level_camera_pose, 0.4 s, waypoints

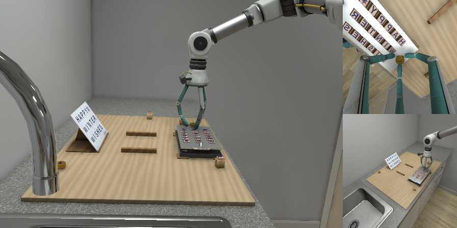R 97 301 1048, 0 100 0, -33 0 94, 34, tips 0 -23 199, 20 12 199, -20 11 199. Base. Camera 360, 1 25 97, 100 -5 0
R524575512500600500467500594034t500500500i500500500m500500500 B500500500

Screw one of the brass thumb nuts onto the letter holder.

R524575512500600500411500545023t500506500i495497500m504498500
